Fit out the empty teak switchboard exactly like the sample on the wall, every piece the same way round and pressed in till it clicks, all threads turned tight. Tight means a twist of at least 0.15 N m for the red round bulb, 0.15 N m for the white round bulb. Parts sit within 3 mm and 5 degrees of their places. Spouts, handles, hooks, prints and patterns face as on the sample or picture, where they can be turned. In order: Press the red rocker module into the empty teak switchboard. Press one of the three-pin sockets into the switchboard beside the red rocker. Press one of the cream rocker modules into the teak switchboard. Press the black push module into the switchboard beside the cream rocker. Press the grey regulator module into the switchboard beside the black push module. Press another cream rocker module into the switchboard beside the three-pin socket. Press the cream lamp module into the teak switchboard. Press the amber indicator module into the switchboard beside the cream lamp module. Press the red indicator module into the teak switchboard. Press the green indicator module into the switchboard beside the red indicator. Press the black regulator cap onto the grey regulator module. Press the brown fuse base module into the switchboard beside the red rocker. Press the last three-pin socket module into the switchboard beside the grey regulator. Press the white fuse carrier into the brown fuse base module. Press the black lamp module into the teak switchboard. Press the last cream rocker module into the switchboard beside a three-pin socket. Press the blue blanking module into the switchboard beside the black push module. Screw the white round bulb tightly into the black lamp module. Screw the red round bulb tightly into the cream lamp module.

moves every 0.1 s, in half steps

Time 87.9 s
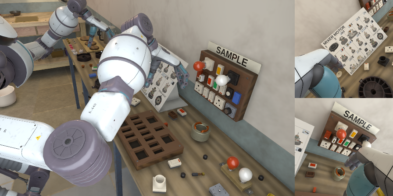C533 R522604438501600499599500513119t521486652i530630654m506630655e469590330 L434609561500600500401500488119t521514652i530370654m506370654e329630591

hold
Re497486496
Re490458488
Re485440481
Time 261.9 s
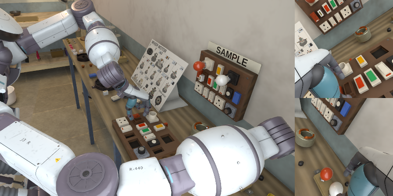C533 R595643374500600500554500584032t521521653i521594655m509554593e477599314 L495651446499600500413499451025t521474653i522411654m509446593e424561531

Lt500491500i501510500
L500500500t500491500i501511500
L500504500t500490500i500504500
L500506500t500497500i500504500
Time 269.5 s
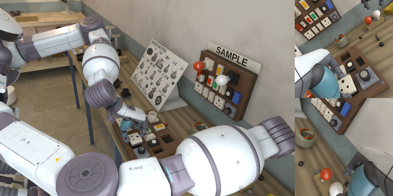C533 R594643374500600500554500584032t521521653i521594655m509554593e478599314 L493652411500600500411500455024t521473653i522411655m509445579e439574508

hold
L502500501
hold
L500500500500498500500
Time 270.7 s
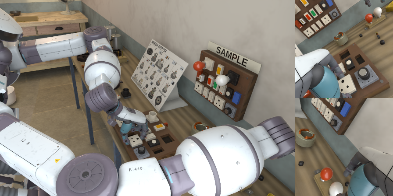C533 R594643374500600500554500584032t521521653i521594655m509554593e478600314 L493656412500600500412500453024t521473653i522411655m509445579e441587509

Lt500499500i500502500e502518501
Lt500501500i500499500
hold
Lt500501500i500499500
Li500499500
Lt500504500i499495500
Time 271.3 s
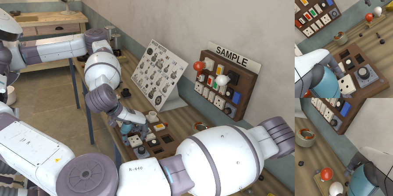C533 R594643374500600500554500584032t521521653i521594655m509554593e478600314 L493657412500600500412500453027t521475653i522410655m509445579e441589510

Lt500505500i499495500
Lt500504500i499494500
Lt501500500
L501502503
L501500503
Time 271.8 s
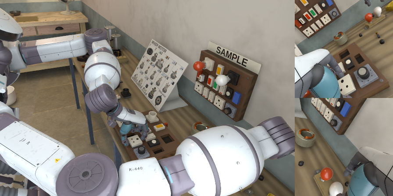C533 R594643374500600500554500584032t521521653i521594655m509554593e478600314 L493657412500600500412500453032t521478653i521405655m509445579e441589510

L501492503
L500480500
L500474500
L500476500m500501503
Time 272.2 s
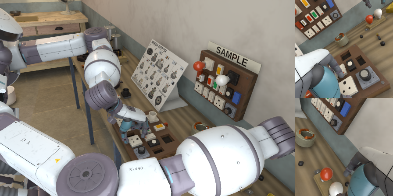C533 R595643374500600500554500584032t521521653i521594655m509554593e478600314 L493653412500600500412500453033t522478653i521403655m509445579e441587510

L500484500t500497500i501504500m500501514
Lt500494500i501507500
Lt500491500i502511500
Lt500489500i501511500
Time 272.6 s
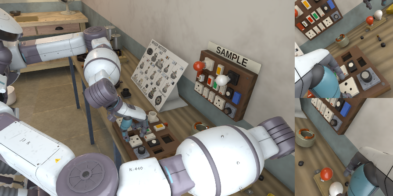C533 R594643374500600500554500584032t521521653i521594655m509554593e478600314 L493651412500600500412500453024t522473653i522410655m509446592e441586510

Lt500490500i501511500
L500500500t500491500
Lt500498500i501506500
Lt500498500i501505500
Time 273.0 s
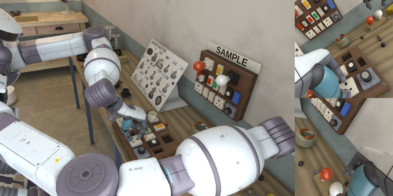C533 R594643374500600500554500584032t521521653i521594655m509554593e478600314 L493652412500600500412500453008t522462653i523420655m509446593e441586510

Lt499500500i500502500
Lt500495499i501506499m500500499
Lt500499500i500501500m499500500
Lt500499500i500502500
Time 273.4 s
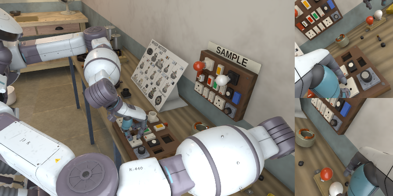C533 R594643374500600500554500584032t521521653i521594655m509554593e478600314 L493652412500600500412500453004t522460653i524425655m508446592e441586510

Lt500495499i500506499m500500498
Lt500499500i500499500m500500501
L502500501
hold
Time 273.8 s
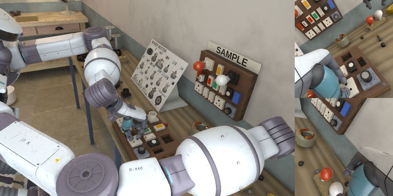C533 R594643374500600500554500584032t521521653i521594655m509554593e478600314 L494651412500600500412500453003t522459653i524425655m508446593e441586510

hold
L500502500
L500508500t500501500
L498516499
